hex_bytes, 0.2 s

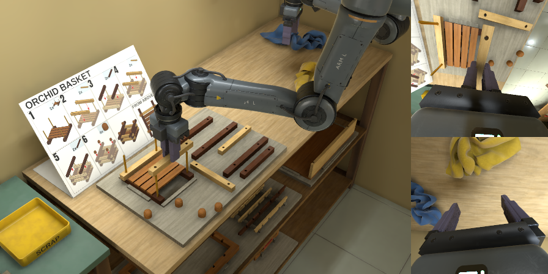R 318 784 1572, 0 100 0, -41 0 -91, 94. L -93 810 924, 0 100 0, 77 0 -64, 17. Base. Camera 958, 0 63 78, 100 0 0

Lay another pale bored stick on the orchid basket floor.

80080080080080080000080B7F6850800800800FFF800800800
